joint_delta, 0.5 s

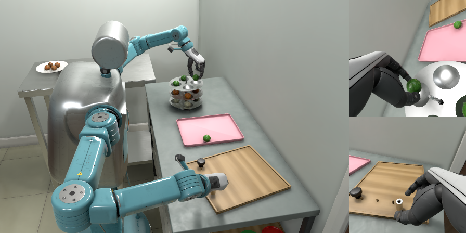R joints 105 106 -97 120 117 -41 13, 429 -368 81, 1 62 -79, 100 0 0, 25, tips 15 19 124, 15 75 126, 6 43 74. L joints 103 67 -69 107 96 -73 1, 531 281 166, 1 0 -100, -77 64 -1, 16, tips 15 -23 124, 16 -65 125, 7 -44 65. Torso joints 195. Base. Camera 211 -1045 793, 13 83 -54, 99 -16 -2

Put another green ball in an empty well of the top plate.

R500500500500499500501500t500500500i500500500m500500500 L469518493507489531482486t502493499i501507498m500499499
